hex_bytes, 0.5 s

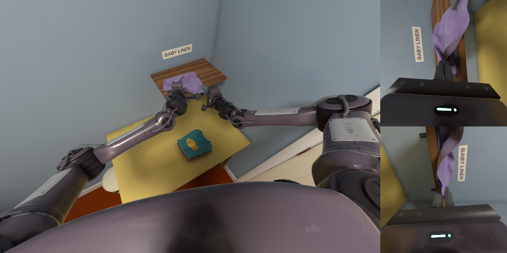R 74 476 571, -47 10 88, -5 -99 9, 7. L -58 440 532, -3 36 93, 1 93 -36, 2. Base. Camera 842, 0 83 55, 100 0 0

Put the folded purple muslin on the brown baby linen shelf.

81C805802800800800F597BC7B396E6D8844811F9D800800800
